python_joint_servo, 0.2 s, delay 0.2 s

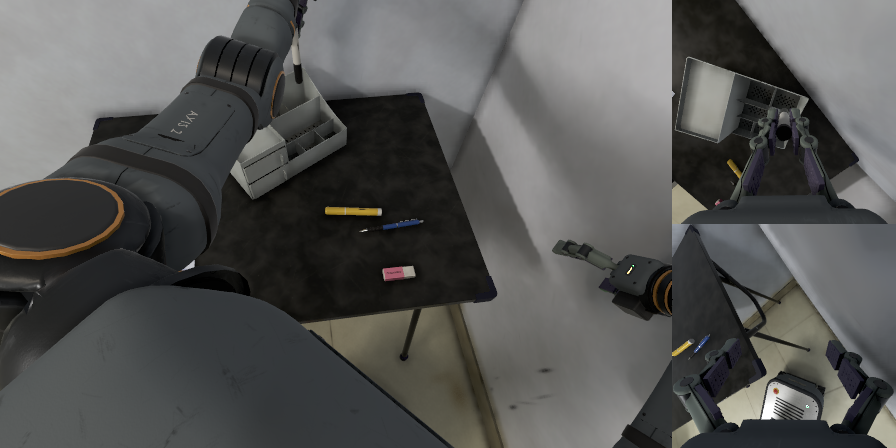R joints 14 5 99 33 -86 1, 572 -135 841, 40 47 -79, 18 -88 -43, 106. L joints 66 29 43 -5 -106 -111, 602 551 996, -3 29 -96, 99 12 0, 15. Torso joints 682. Camera 108 44 1400, 41 32 -86, 62 -78 0
right.servo_j([0.238, 0.095, 1.736, 0.582, -1.499, 0.013])
right.gripper.move(0.106)
left.servo_j([1.156, 0.503, 0.750, -0.086, -1.846, -1.936])
left.gripper.move(0.015)
torso.move(0.682)

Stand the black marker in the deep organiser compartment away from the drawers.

left.servo_j([1.118, 0.502, 0.745, -0.069, -1.810, -1.919])
left.gripper.move(0.000)
